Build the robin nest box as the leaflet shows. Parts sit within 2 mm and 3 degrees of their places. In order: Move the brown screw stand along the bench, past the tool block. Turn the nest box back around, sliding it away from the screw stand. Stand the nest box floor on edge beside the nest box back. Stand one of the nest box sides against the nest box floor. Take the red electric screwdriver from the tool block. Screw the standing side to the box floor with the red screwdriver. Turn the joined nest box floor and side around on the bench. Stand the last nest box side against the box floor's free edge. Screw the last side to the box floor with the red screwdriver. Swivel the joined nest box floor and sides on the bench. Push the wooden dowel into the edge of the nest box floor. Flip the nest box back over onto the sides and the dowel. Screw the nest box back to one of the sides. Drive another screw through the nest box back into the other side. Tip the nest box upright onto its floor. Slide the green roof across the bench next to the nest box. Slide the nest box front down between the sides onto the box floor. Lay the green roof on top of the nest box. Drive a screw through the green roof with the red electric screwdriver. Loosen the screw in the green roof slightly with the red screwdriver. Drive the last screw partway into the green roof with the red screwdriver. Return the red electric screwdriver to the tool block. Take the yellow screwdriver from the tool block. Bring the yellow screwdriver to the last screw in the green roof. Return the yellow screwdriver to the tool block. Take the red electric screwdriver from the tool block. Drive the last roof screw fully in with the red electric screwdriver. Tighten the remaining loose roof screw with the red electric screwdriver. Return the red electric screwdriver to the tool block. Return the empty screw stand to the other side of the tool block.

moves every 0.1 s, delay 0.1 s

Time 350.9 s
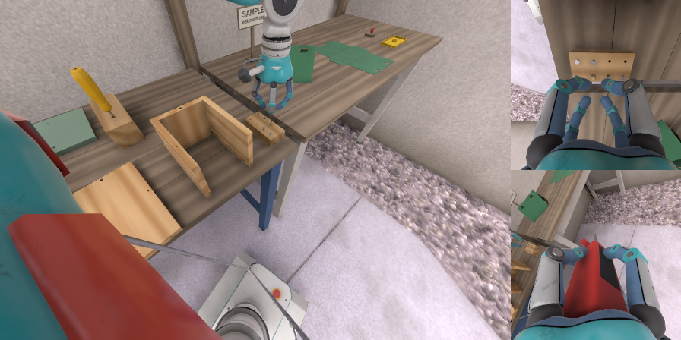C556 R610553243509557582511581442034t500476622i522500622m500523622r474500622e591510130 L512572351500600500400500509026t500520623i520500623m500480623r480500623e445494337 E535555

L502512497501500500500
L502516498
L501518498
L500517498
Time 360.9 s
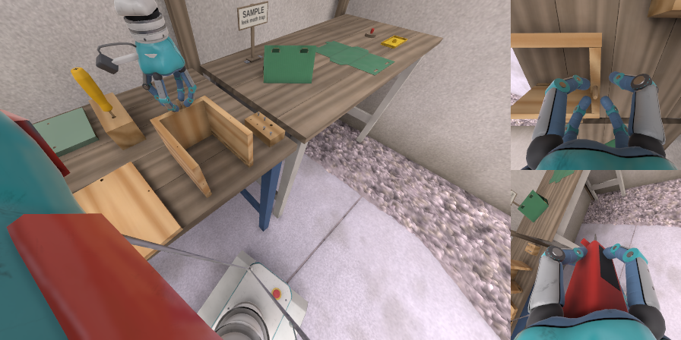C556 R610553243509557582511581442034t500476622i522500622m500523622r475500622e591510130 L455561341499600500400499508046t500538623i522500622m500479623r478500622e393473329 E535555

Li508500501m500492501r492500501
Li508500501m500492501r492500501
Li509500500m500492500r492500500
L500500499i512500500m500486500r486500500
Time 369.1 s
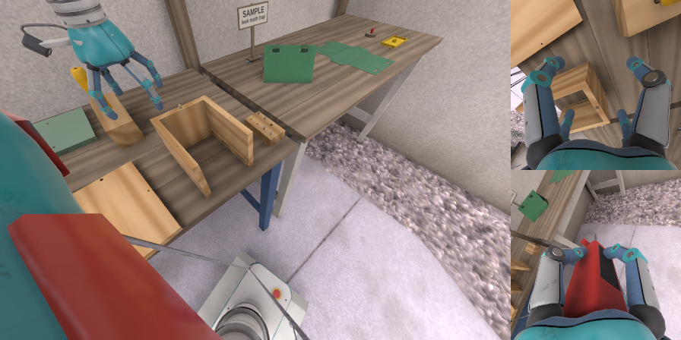C556 R610553243509557582511581442034t500476622i522500622m500523622r475500622e592510130 L435554333503600501416502554109t500561624i561500624m500439623r438500623e379453316 E535555

L475505483500518498500
L476507482500519498500
L477508480500519498500
L478509480500518498500
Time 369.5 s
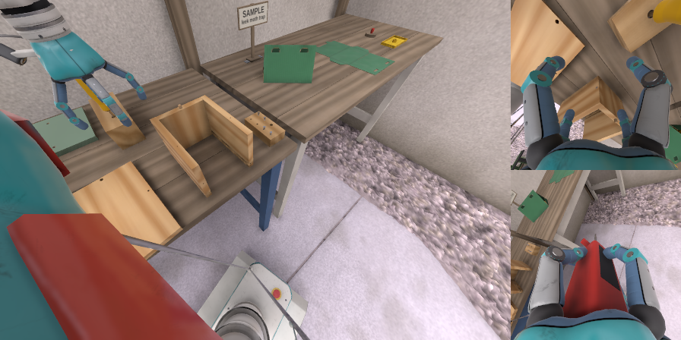C556 R610553243509557582511581442034t500476622i522500622m500523622r475500622e592510130 L424557326506600499434504575109t500561624i561500624m500439623r438500623e376447311 E535555

L480510480500518498500
L482512479500518498500
L484514478499518499500
L485515479499519499500
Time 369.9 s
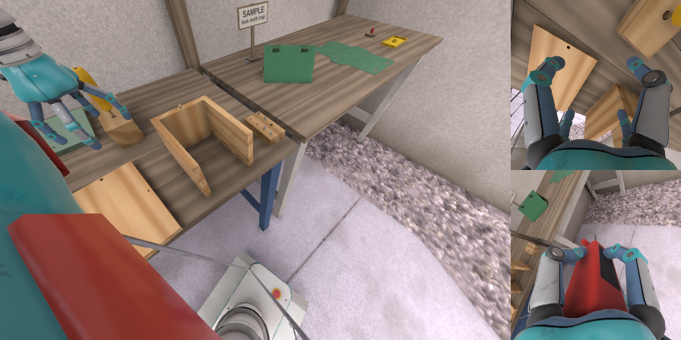C556 R610553243509557582511581442034t500476622i522500622m500523622r475500622e592510130 L416562317509600497456506590109t500561624i561500624m500439623r438500623e375447310 E535555

L487517479499519498500
L489519480499518498500
L491520482499518499500
L493519485499516499500
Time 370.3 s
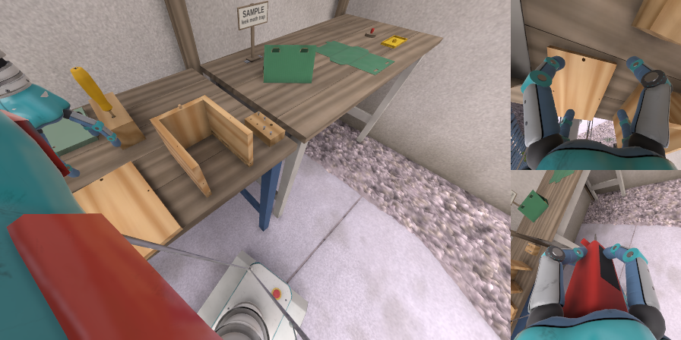C556 R610553243509557582511581442034t500476622i522500622m500523622r475500622e592510130 L411569309510599494480508598109t500561624i561500624m500439623r438500623e374450310 E535555

L495516488499513499500
L496512492499509499500
L497508495500506500500
L499503497500503500500
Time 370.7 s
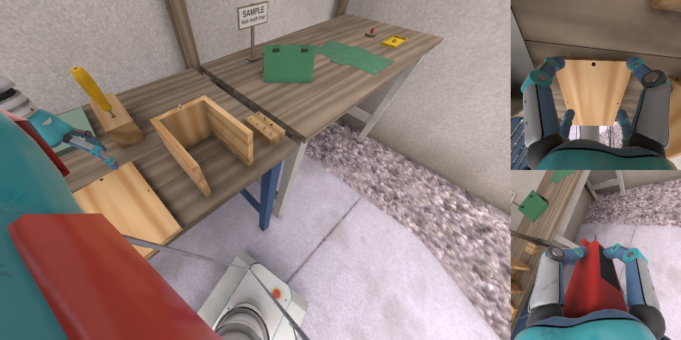C556 R610553243509557582511581442034t500476622i522500622m500523622r475500622e592510130 L409576304510599490499510600109t500561624i561500624m500439623r438500623e374457311 E535555

hold
hold
hold
hold
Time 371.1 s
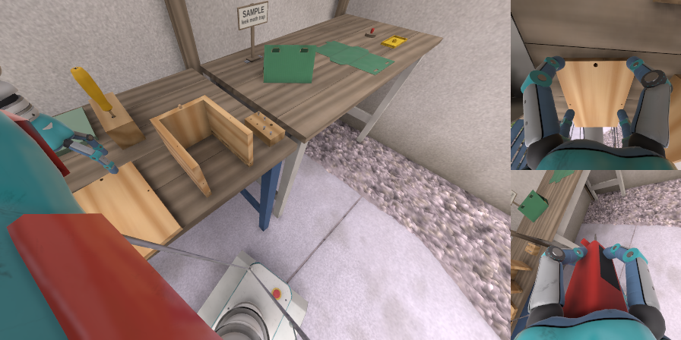C556 R610553243509557582511581442034t500476622i522500622m500523622r475500622e592510130 L408577303510599490502510599109t500561624i561500624m500439623r438500623e374458311 E535555

L500502500
L500506499
L500511499
L501514498
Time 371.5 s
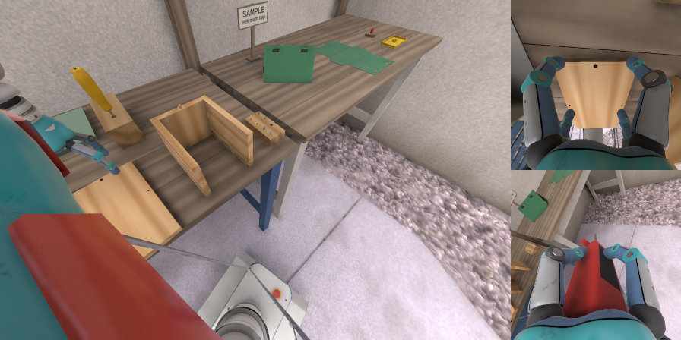C556 R610553243509557582511581442034t500476622i522500622m500523622r475500622e592510130 L408579303510599490502510599109t500561624i561500624m500439623r438500623e374461312 E535555

L500516498500499500500
L500517498
L500515499
L500511499
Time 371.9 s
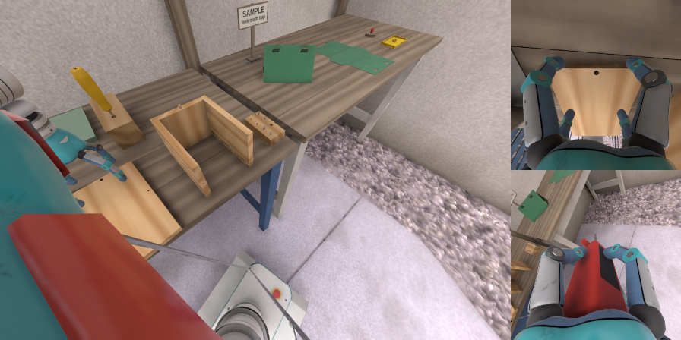C556 R610553243509557582511581442034t500476622i522500622m500523622r475500622e592510130 L409587302510599490501510599109t500561624i561500624m500439623r438500623e374468312 E535555

L500507500
L500504500
hold
hold
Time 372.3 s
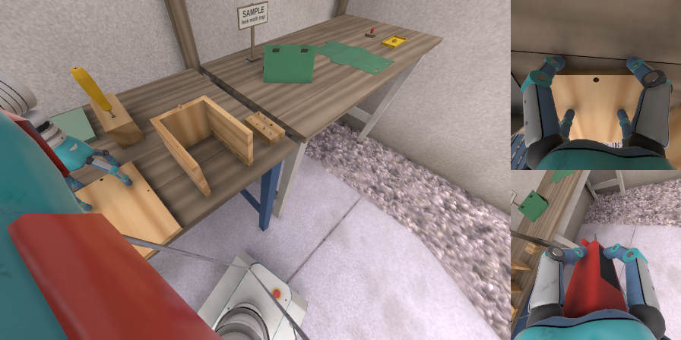C556 R610553243509557582511581442034t500476622i522500622m500523622r475500622e592510130 L409590302510599490501510599109t500561624i561500624m500439623r438500623e374470313 E535555

hold
L500499499
L501499498
L503499496
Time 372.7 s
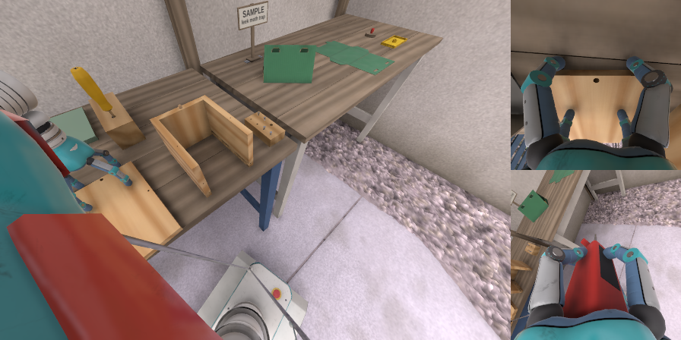C556 R610553243509557582511581442034t500476622i522500622m500523622r475500622e592510130 L409590302510599490501510599109t500561624i561500624m500439623r438500623e374471313 E535555

L505499494
L508499492e500504500
L510499489e502506502
L514499486e501509500
